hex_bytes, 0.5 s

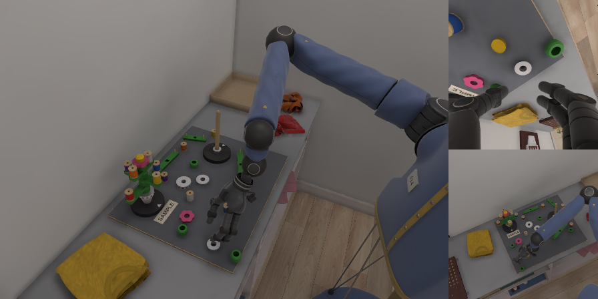R 5 881 634, -43 87 -26, 34 -11 -94, 56, tips 0 -40 177, 15 39 178, -15 38 178. Base. Camera 987, 3 65 76, 100 -4 0

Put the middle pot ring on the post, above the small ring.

87282296B800800800A0F800800800800800800800800800800800800
